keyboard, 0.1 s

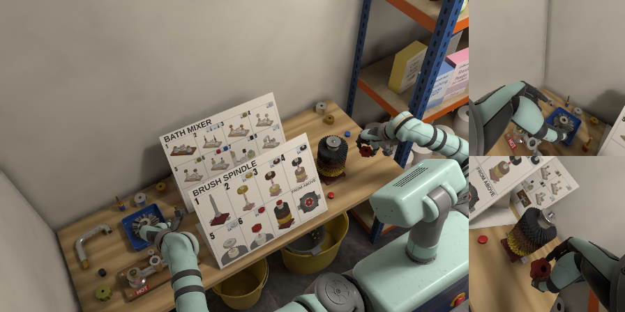R 339 1203 944, 0 100 -1, -73 1 69, 20, tips 12 15 104, 12 59 105, 6 37 54. L -319 1086 632, -2 66 75, 100 0 3, 41, tips 13 -2 104, 12 -76 106, 5 -37 62. Base. Camera 1347, -7 78 62, 100 9 0

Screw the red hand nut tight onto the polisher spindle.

R> a5 r11 w2 q4 x15 L> x1
